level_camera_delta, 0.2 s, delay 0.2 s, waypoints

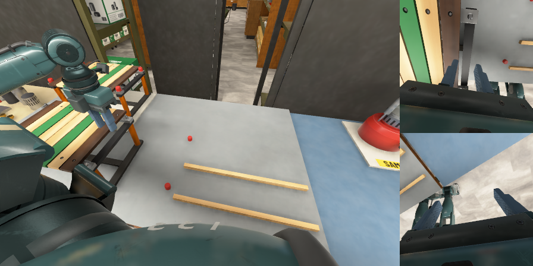R 477 252 -8, 0 100 0, 87 0 -49, 110. L -275 317 354, 0 100 0, 93 0 -36, 35. Base. Head 30 45. Camera 511, 0 70 71, 100 0 0

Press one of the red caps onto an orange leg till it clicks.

R500499500 L573522518500534500500 B500499500
